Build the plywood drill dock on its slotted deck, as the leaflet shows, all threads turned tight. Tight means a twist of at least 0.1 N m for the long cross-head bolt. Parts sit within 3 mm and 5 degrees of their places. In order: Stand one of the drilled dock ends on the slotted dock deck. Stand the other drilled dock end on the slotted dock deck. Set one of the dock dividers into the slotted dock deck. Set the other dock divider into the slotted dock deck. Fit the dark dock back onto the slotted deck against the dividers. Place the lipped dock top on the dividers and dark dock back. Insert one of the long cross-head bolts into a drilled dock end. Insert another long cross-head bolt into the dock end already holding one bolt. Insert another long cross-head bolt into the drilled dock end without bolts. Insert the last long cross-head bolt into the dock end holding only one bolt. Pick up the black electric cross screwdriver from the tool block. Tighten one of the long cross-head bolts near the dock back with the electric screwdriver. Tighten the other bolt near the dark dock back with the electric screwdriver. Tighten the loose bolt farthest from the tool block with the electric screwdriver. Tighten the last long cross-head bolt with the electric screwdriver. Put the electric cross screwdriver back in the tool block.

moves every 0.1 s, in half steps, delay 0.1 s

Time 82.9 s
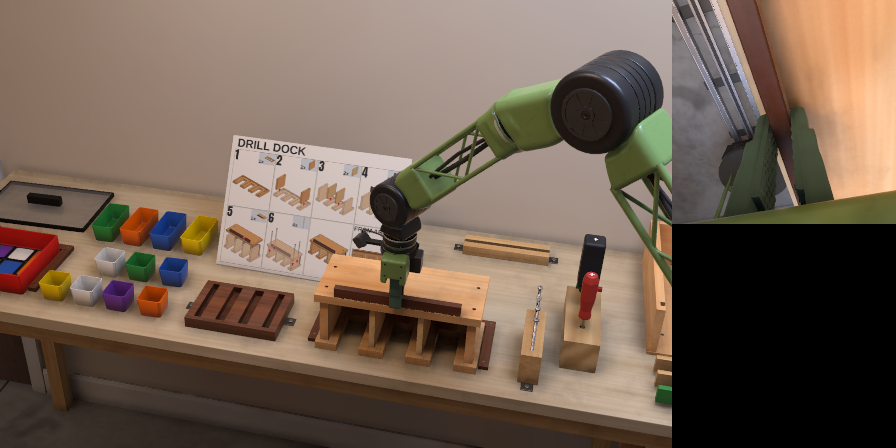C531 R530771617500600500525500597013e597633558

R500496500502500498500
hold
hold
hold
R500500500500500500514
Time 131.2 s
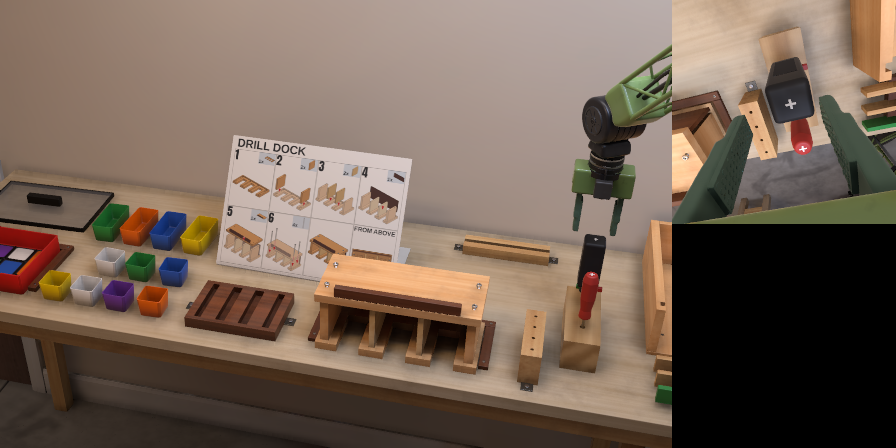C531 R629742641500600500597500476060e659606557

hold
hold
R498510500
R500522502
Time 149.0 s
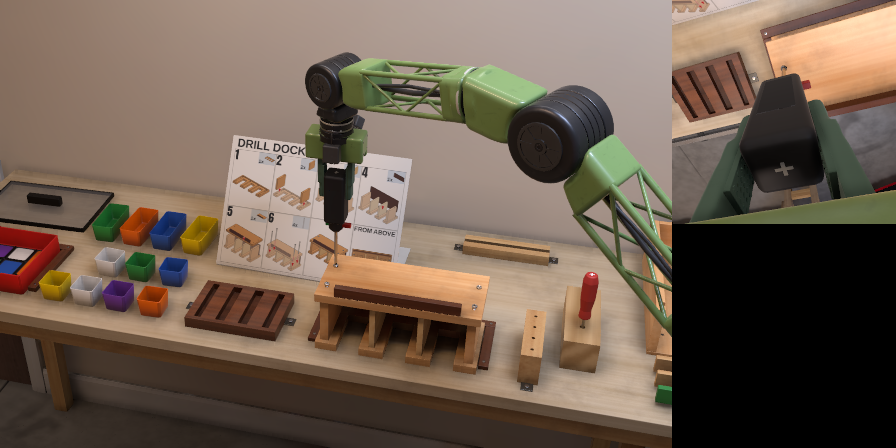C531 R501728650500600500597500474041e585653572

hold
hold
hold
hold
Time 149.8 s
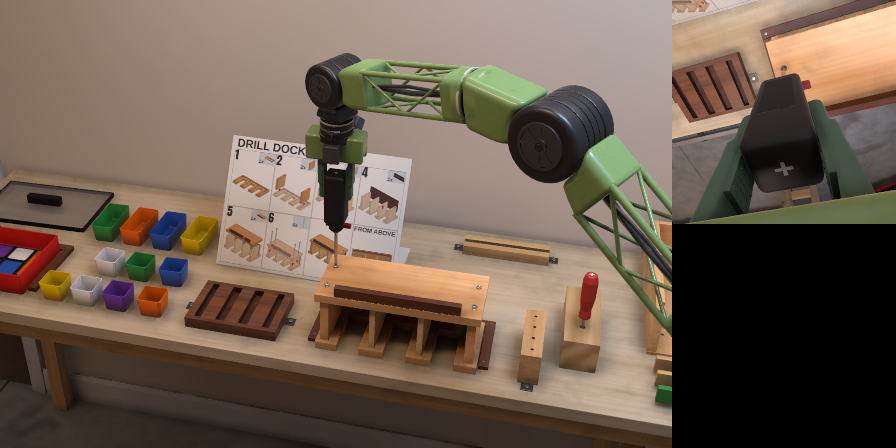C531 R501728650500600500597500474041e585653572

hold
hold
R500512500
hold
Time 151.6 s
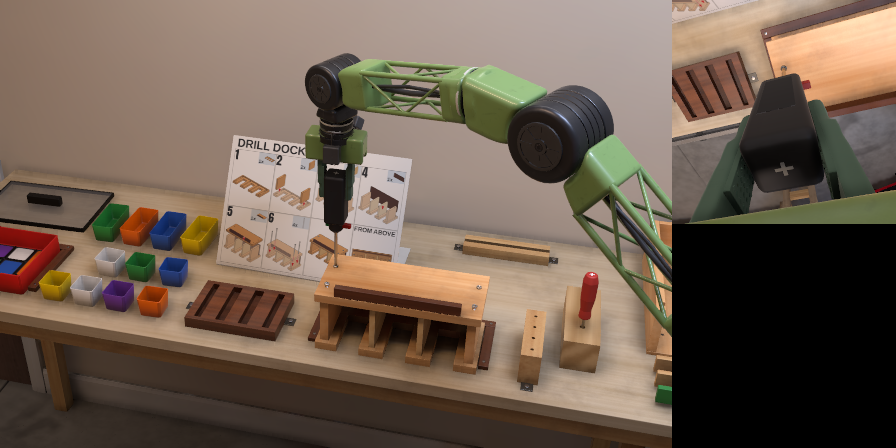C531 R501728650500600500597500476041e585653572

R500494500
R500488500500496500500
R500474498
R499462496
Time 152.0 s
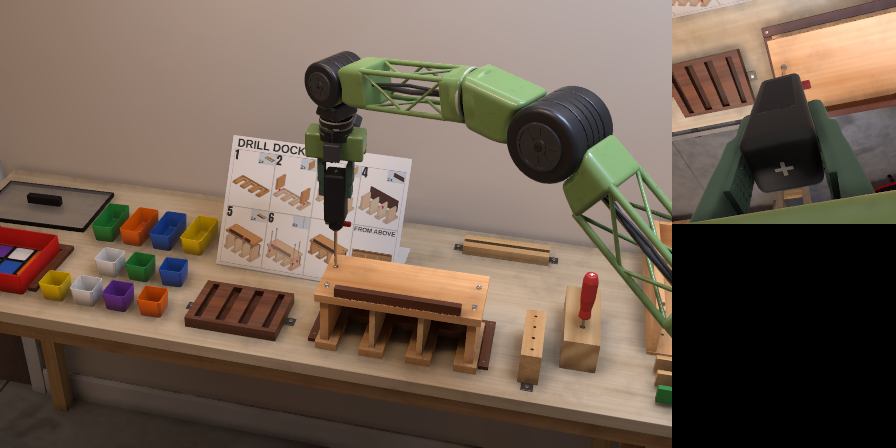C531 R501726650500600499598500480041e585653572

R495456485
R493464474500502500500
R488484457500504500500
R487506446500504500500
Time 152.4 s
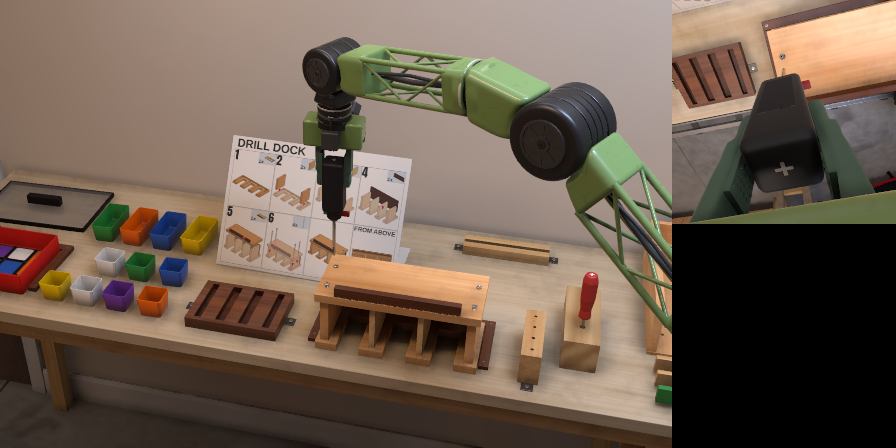C531 R500719645500600500598500479041e586650570

R485518444500504500500
R488518451500504502500
R491516465498504500500
R496508479
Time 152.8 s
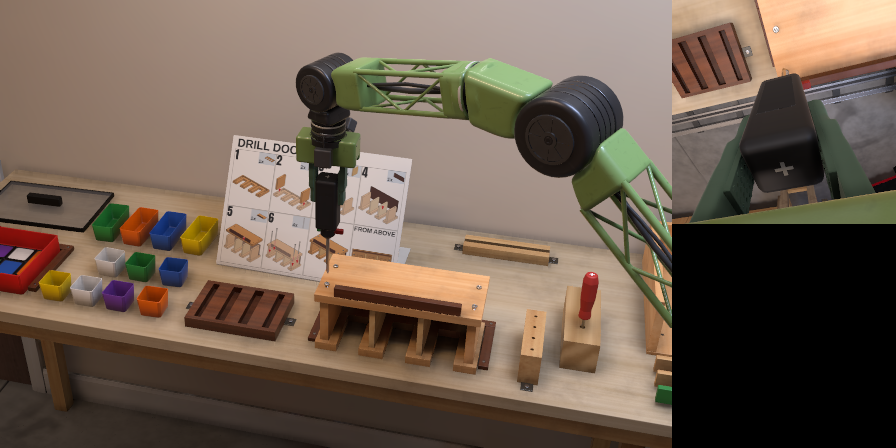C531 R497723634500600499597500475041e585645562

R498504489500502500500
R499498496
hold
hold
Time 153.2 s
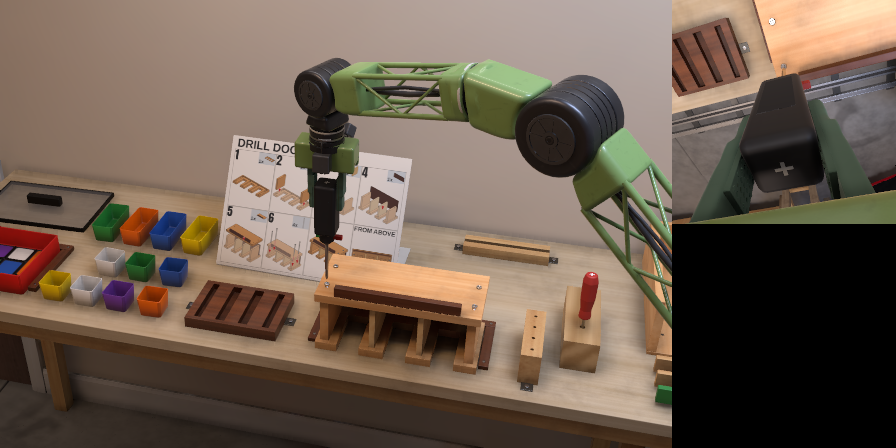C531 R496724632500600499597500474041e585644561

hold
R500506500
R500512502
R500512502
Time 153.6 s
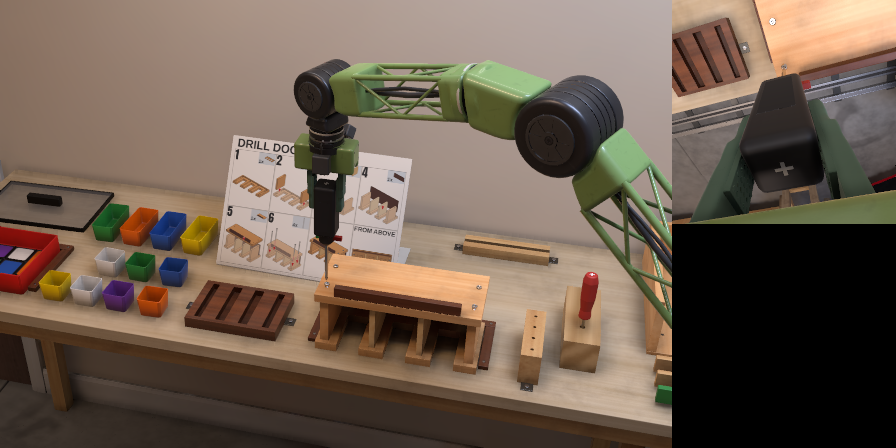C531 R496725633500600499597500474041e585644561

R502508500
R502506498
R500506500
R500506502
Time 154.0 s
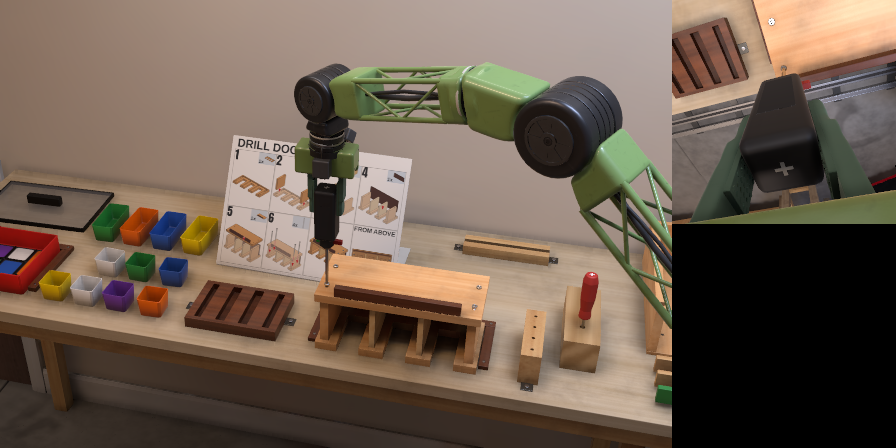C531 R496727633500600499597500474041e585645561

R500508502
R500510500
hold
hold
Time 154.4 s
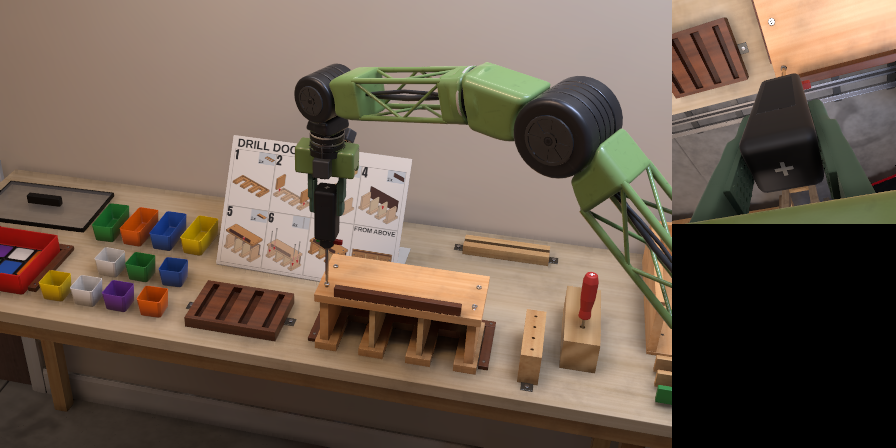C531 R496727632500600499597500475041e585645561

R500512502
hold
hold
hold
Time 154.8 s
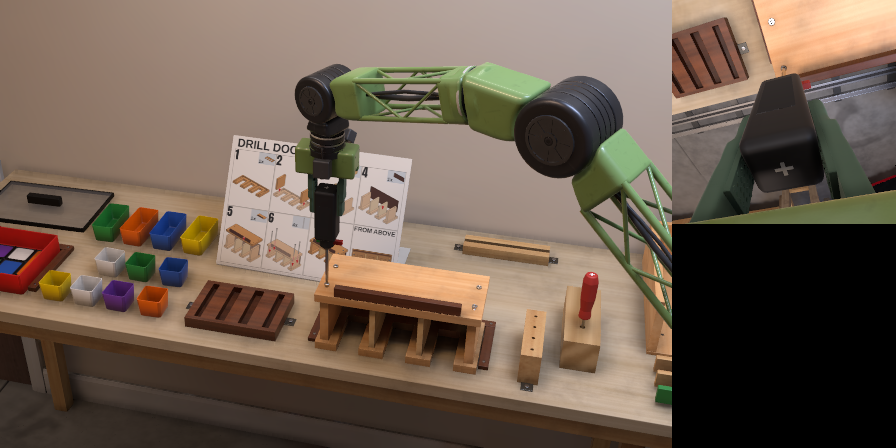C531 R496727633500600499597500475041e585645561

hold
hold
hold
hold
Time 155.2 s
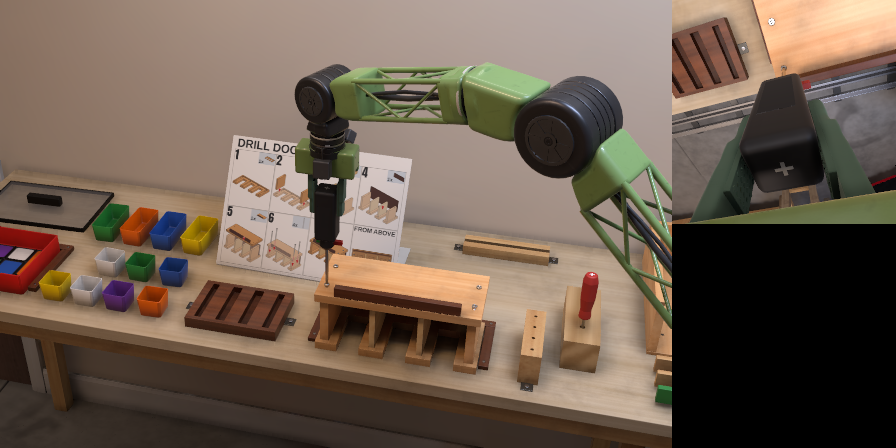C531 R496727633500600499597500475041e585645561

hold
hold
hold
hold
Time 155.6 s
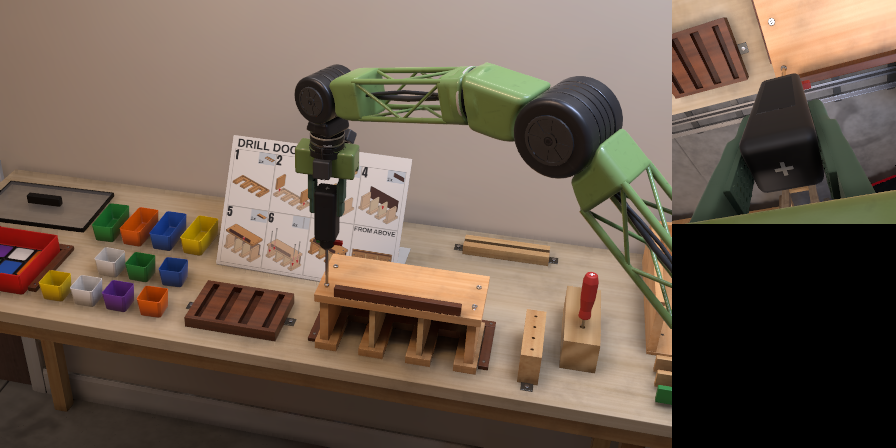C531 R496727633500600499597500475041e585645561

R498510502
hold
R500510500
R500510500
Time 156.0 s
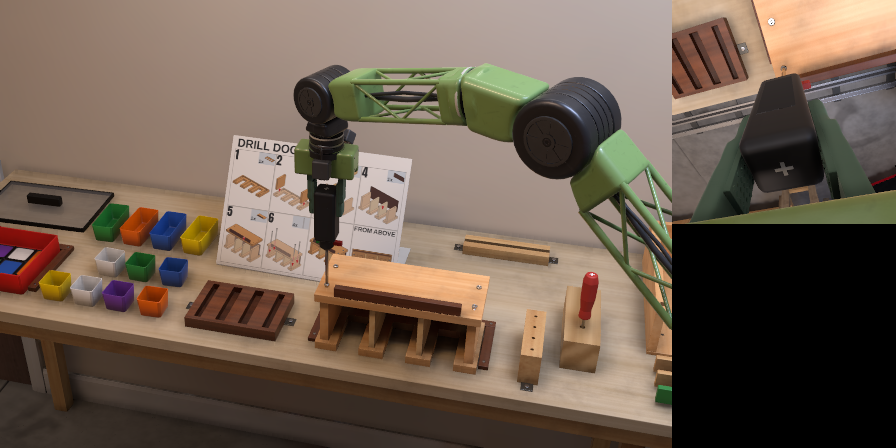C531 R496727633500600499597500475041e585645562

hold
R498512502
hold
hold
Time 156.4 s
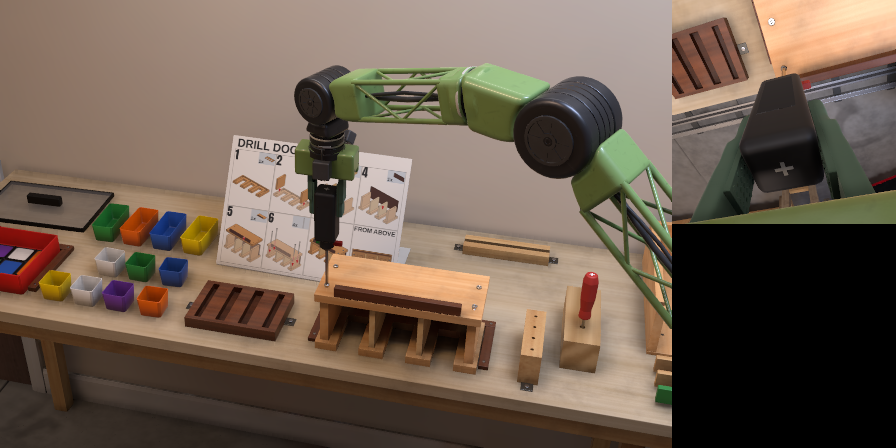C531 R496727633500600499597500475041e585645561

hold
hold
hold
hold
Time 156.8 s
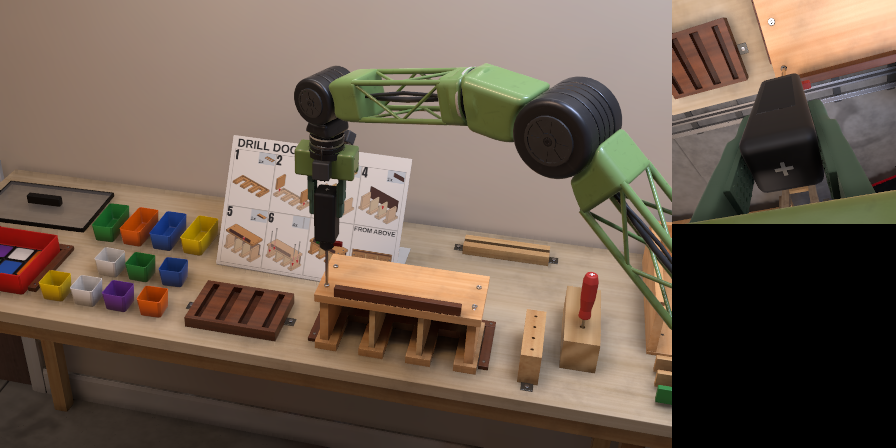C531 R496728633500600499597500475041e585645561

R500512502
hold
hold
hold
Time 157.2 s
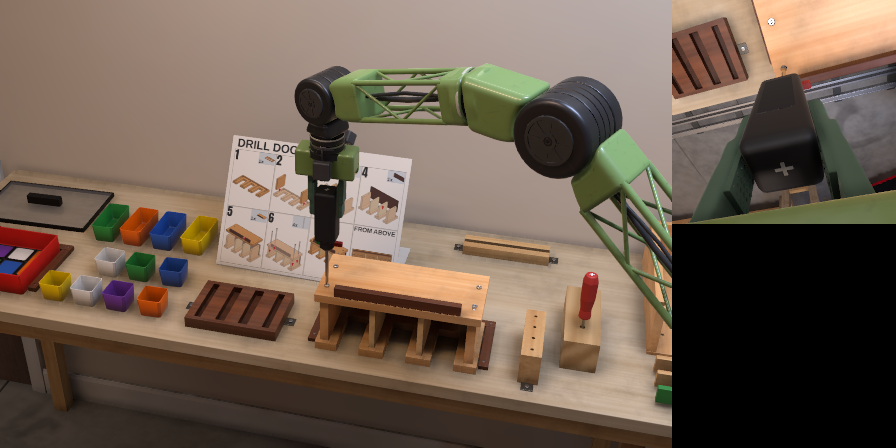C531 R496728633500600499597500475041e585645561

hold
hold
hold
hold
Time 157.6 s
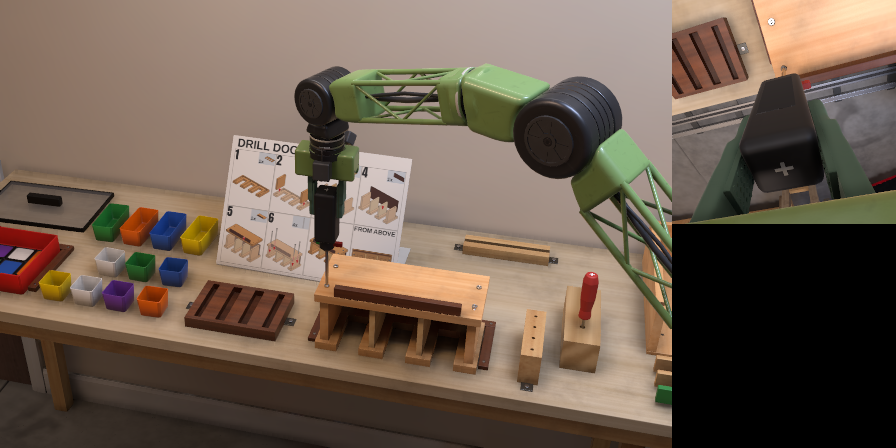C531 R496728633500600499597500475041e585645561

hold
hold
R500510502
hold
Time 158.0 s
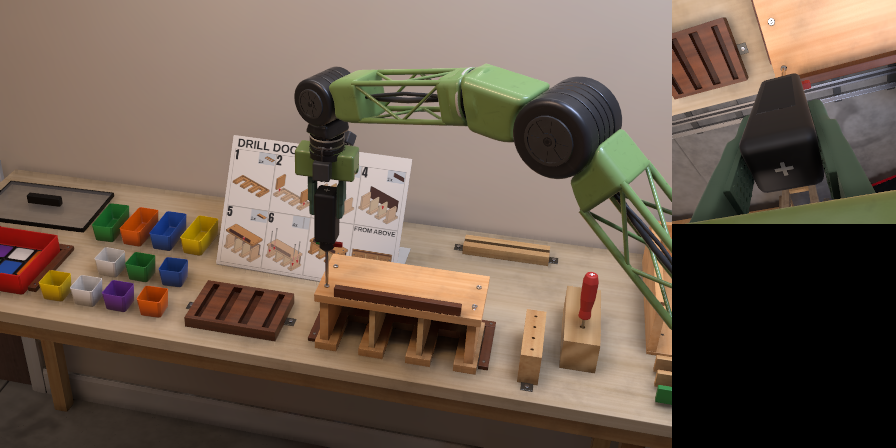C531 R496728633500600499597500475041e585645562

hold
hold
hold
R498510502
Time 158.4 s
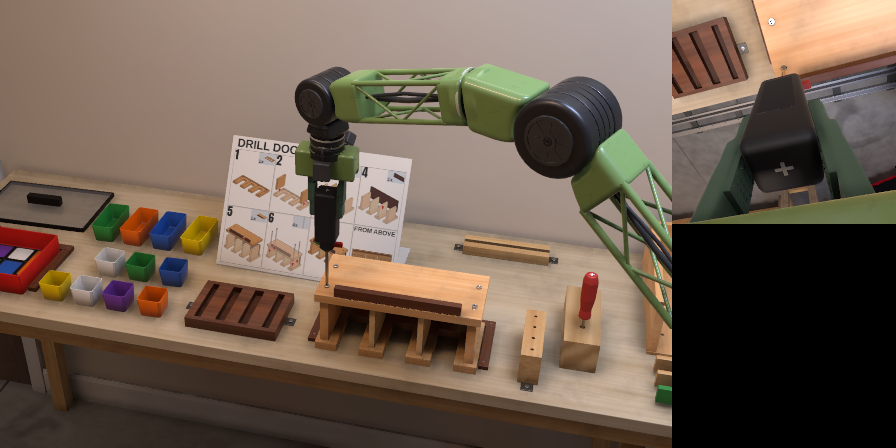C531 R497728633500600499597500475041e585645562

hold
hold
R500512502
hold
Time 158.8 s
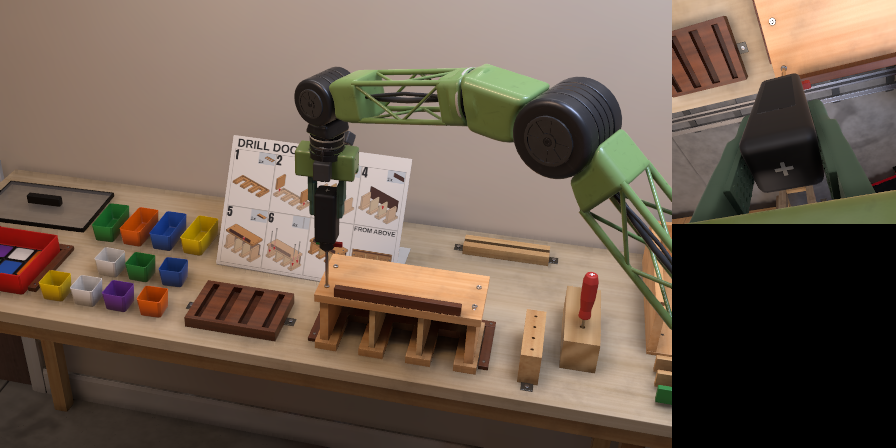C531 R496728633500600499597500477041e585645562

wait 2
R498504502500498500500
R498496502500494500500
R500492500502494500500
R500484500
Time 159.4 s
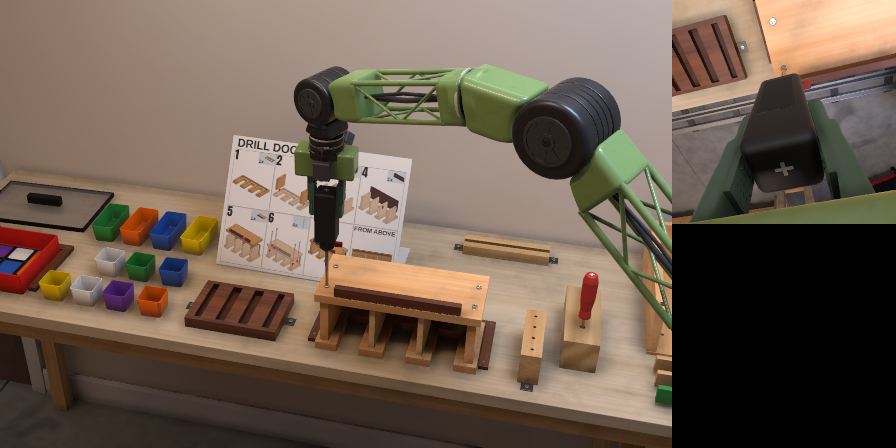C531 R496728633500600498598499478041e585646562

R502468500502498502500
R506456499
R522448492500500500500
R539450490
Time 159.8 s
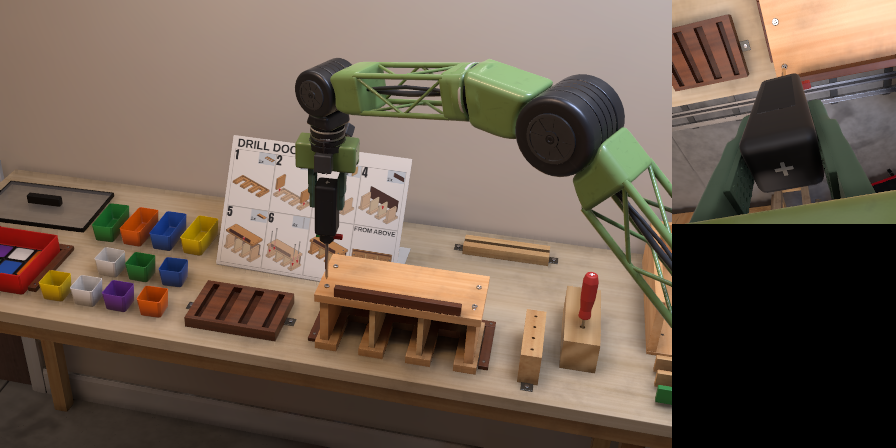C531 R497723633499600499598501480041e586643561

R562466484
R584482478500502500500
R597492475
R602496472500502500500
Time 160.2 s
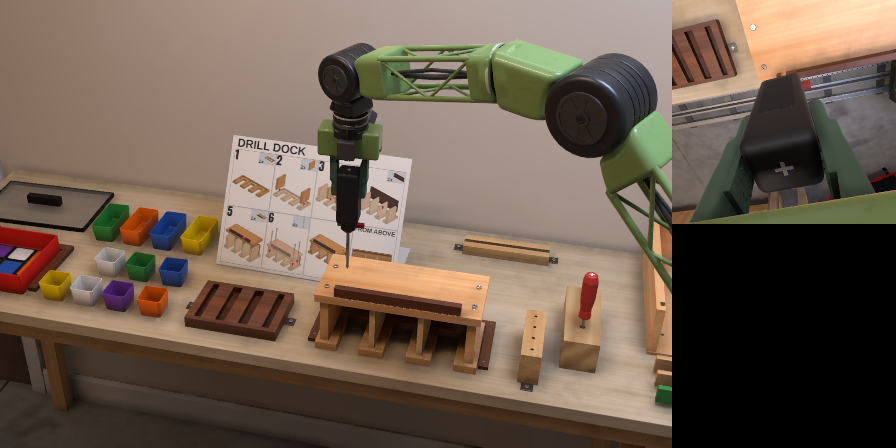C531 R512715629499600500598501479041e601628554

R602498472498502498500
R602498472498502498500
R601498474500502500500
R602498472500502500500
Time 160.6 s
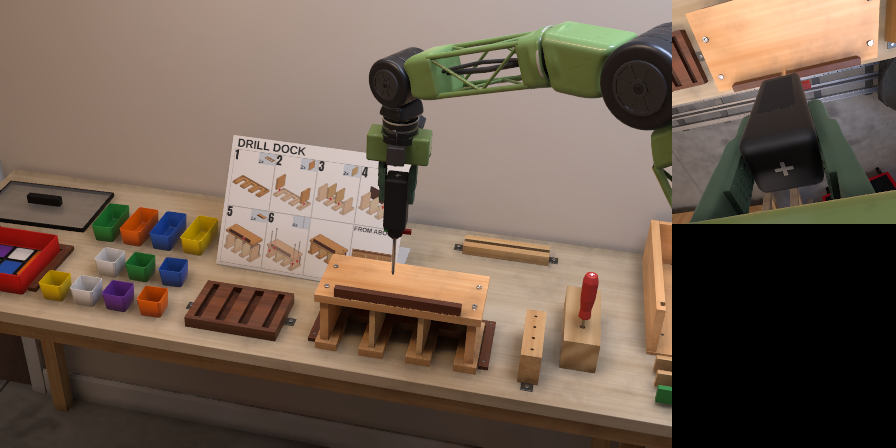C531 R534716623499600499598500478041e616615546

R604498472500504500500
R601500474
R595500475498502498500
R582504478
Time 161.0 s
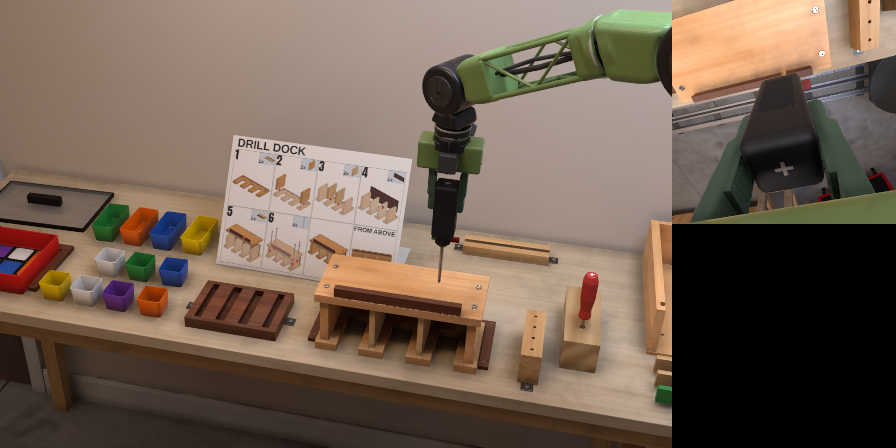C531 R556716617499600500597501476041e631606539

R558520485
R537532491
R515532495500502500500
R506522499
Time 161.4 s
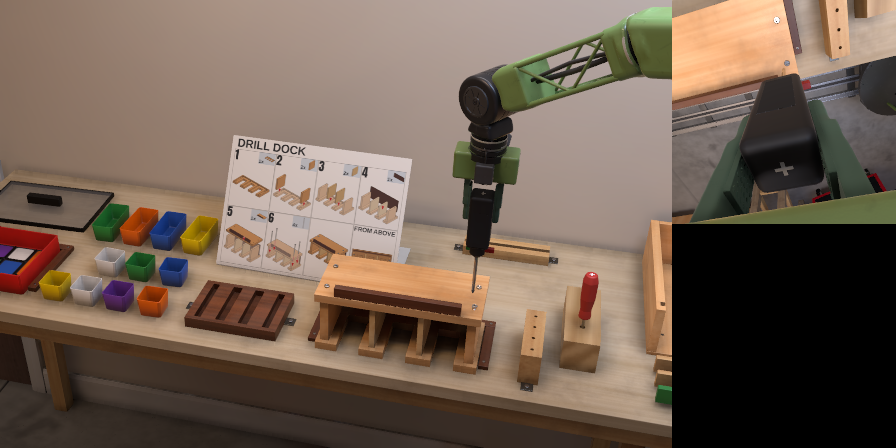C531 R567721614500600499597500475041e635604538

R502510500
hold
hold
hold
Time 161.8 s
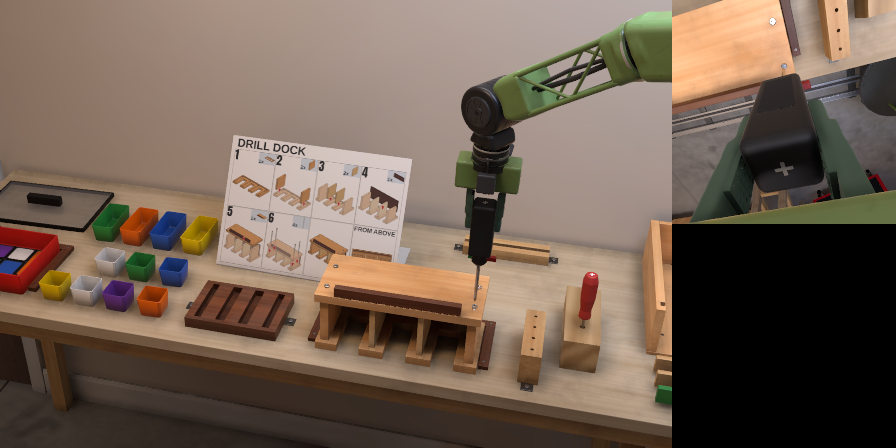C531 R568724614499600499597500475041e634604538

R500502500
R500510498
R500514498
R500510500
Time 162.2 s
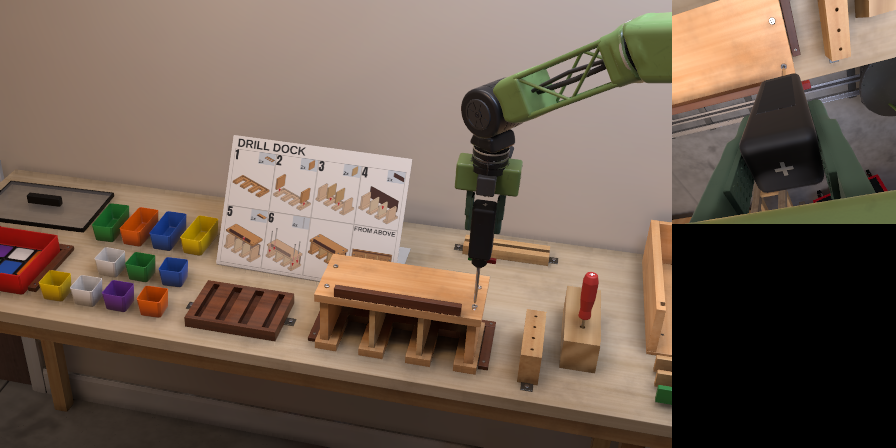C531 R568726614500600499597500475041e634604539

R500506500
R500504500
R500506500
hold
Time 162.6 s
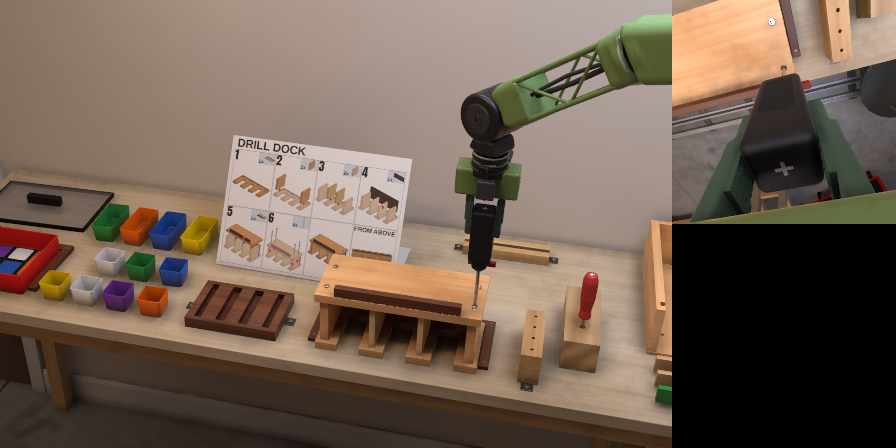C531 R568727614500600500597500475041e633605539

R500506500
hold
R498508500
hold
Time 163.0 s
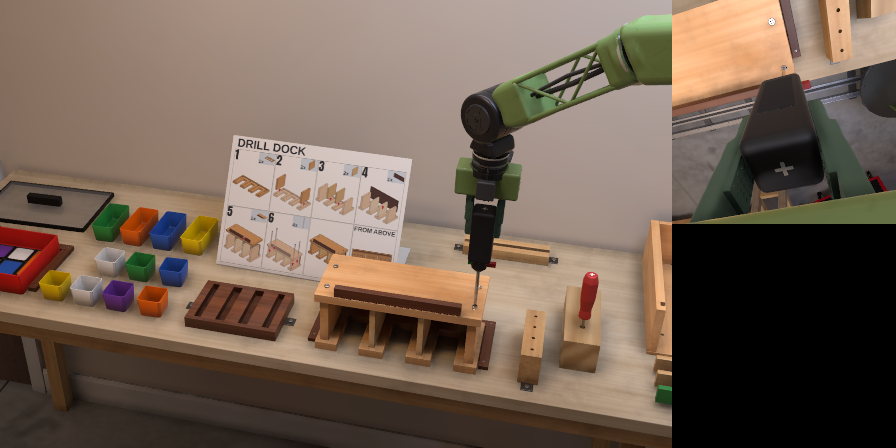C531 R568727614500600499597500475041e634605539

R500510500
hold
hold
R498508500
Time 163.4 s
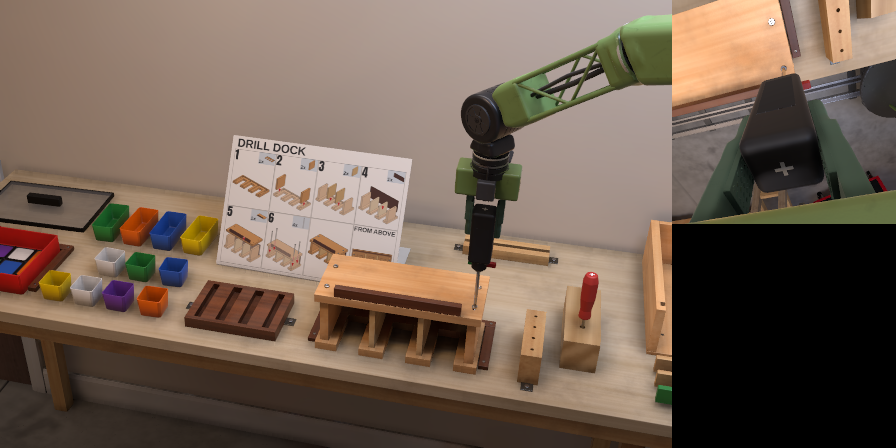C531 R568727614500600499597500475041e633605539

hold
hold
hold
hold
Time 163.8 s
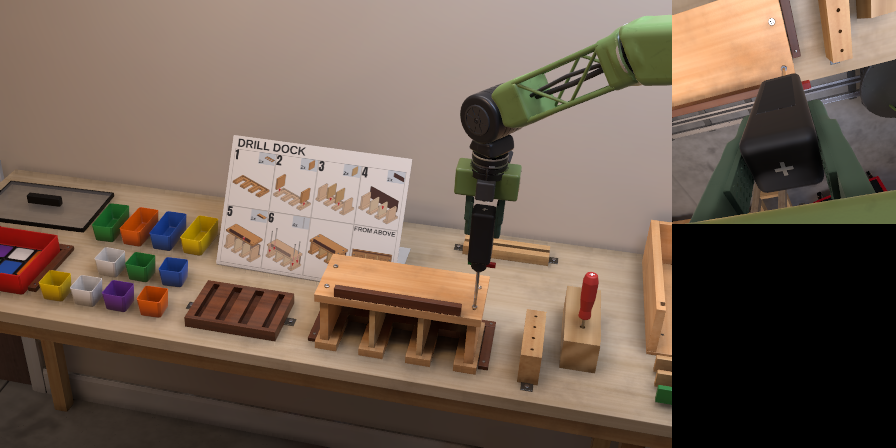C531 R568727614500600500597500475041e633605539

hold
hold
hold
R500508500
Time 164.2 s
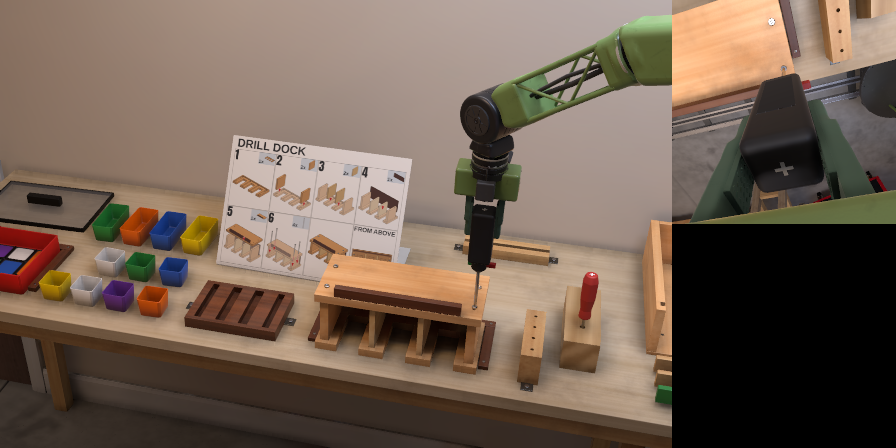C531 R568727614500600499597500475041e633605540

hold
R500510500
hold
hold
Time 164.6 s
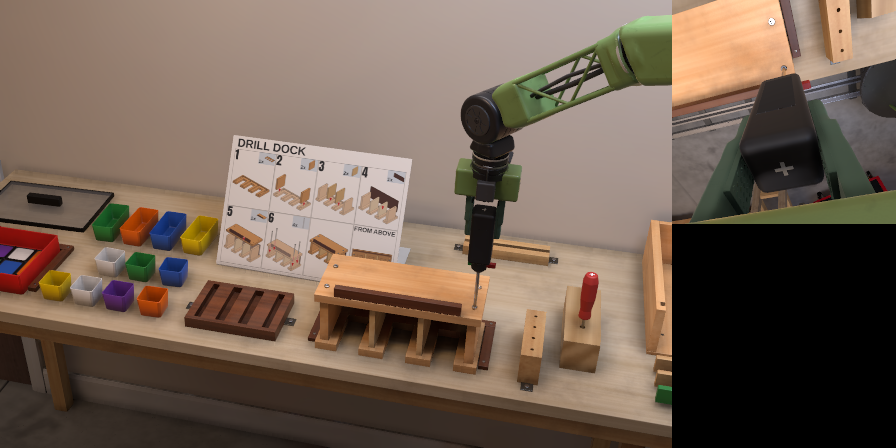C531 R568727614500600500597500475041e633605540

hold
hold
hold
R498510500
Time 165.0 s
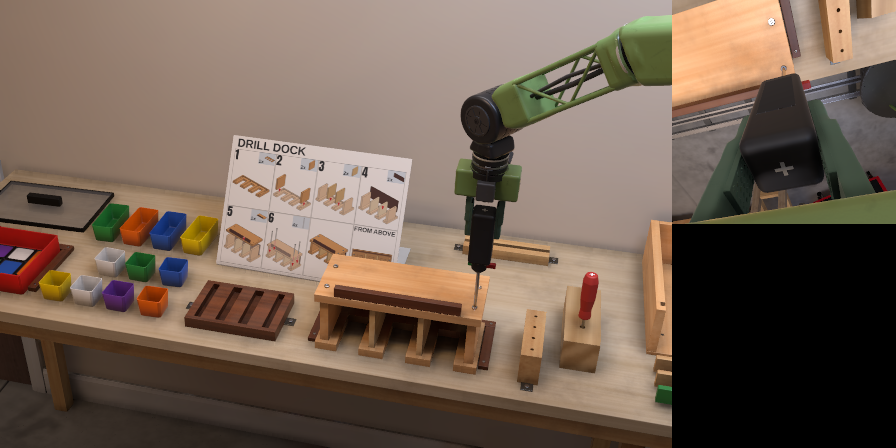C531 R568728614500600499597500475041e633605540

hold
hold
hold
hold
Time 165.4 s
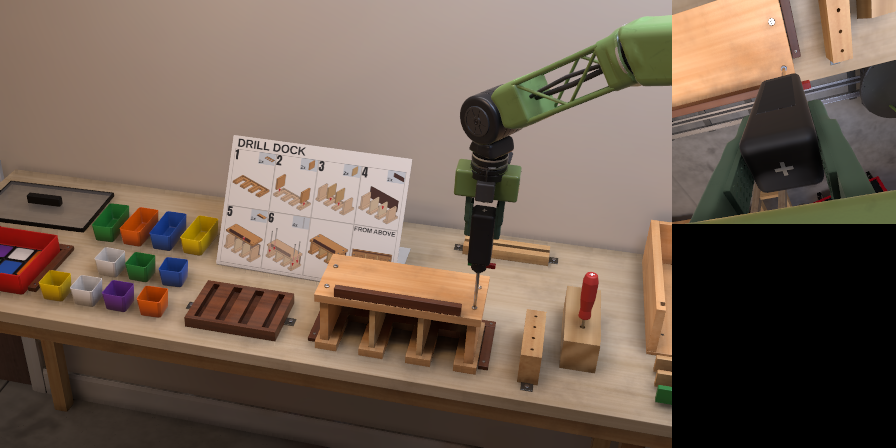C531 R568728614500600500597500475041e633605540

R500510498
hold
hold
hold
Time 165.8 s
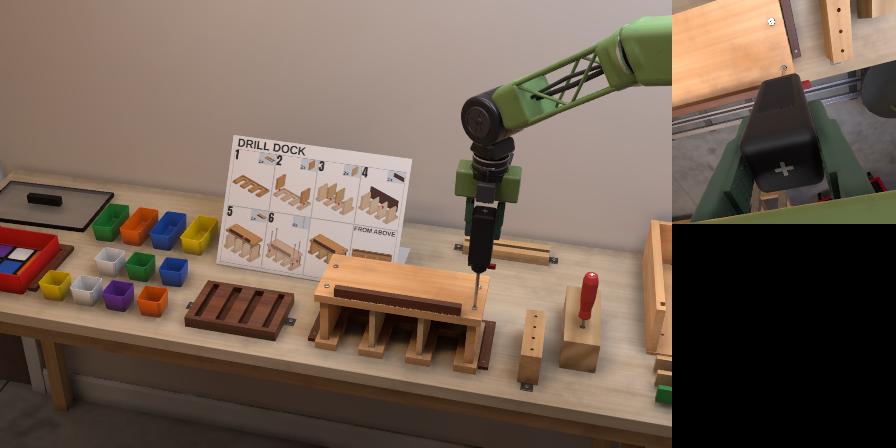C531 R568728614500600500597500475041e633605539

hold
R498510500
hold
hold
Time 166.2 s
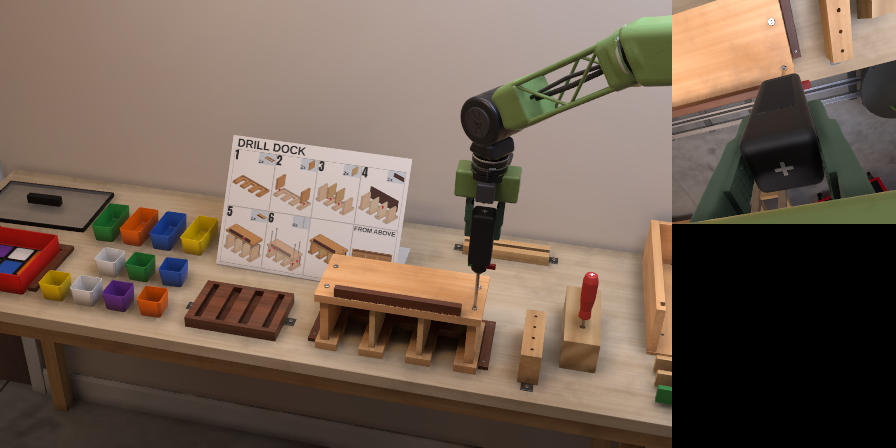C531 R568728614500600500597500475041e633605540

hold
hold
R500510500
hold
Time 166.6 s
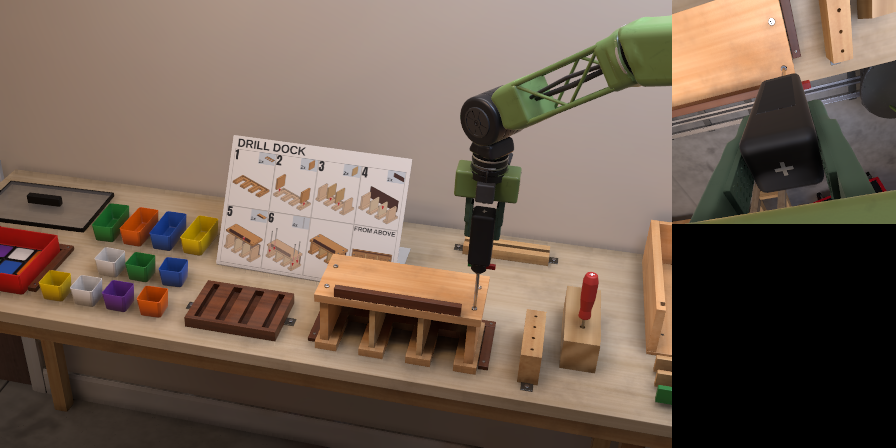C531 R568728614500600500597500475041e633605540

hold
hold
hold
hold
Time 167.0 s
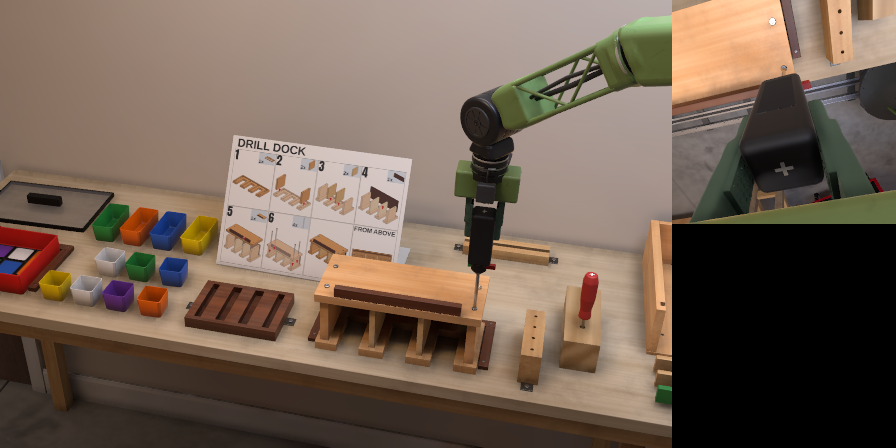C531 R568728614500600500597500476041e633605540

hold
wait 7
R500504500500498500500
R500498500500492500500
R500492500
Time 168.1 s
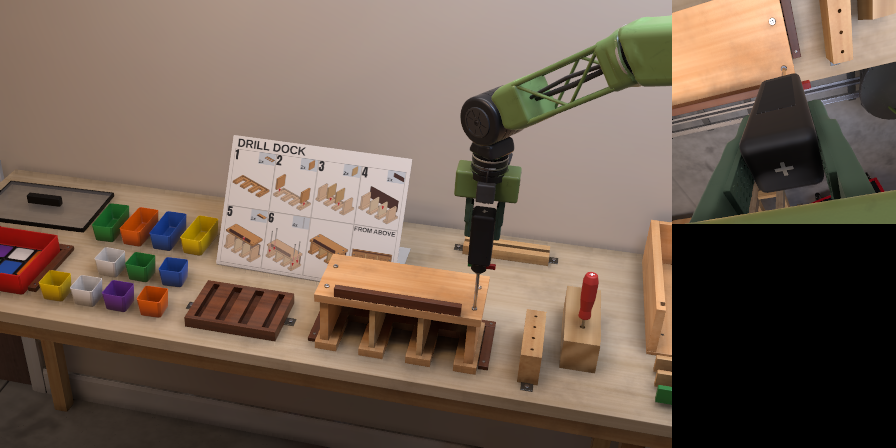C531 R568728614500600500597500477041e633605540

R500486500500496500500
R502474500
R507464504
R523464509
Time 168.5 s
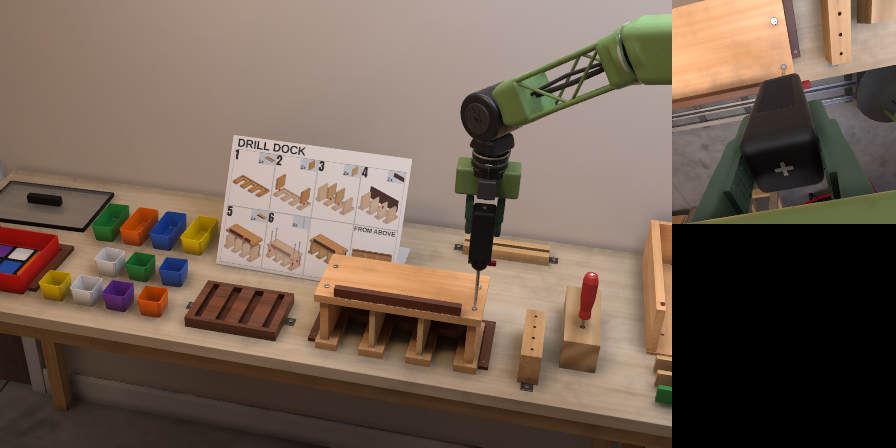C531 R568726614500600499598500480041e634604539

R540474516
R558492526500502500500
R573508533
R584516538500502500500
